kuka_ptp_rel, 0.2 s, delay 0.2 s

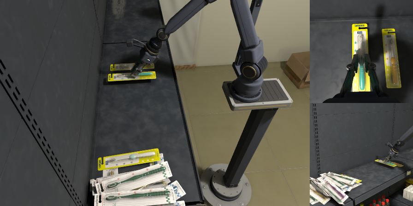R joints 44 23 29 116 0 11 -21, 580 -130 54, 56 -1 -83, 0 -100 1, 16. Camera 562 736 769, -6 -68 -73, -100 9 0

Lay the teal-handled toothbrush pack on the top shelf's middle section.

PTP_REL {A1 -1.65, A2 0.99, A3 -1.70, A4 0.00, A5 -0.50, A6 -0.90, A7 0.30}
GRIP(37.5)
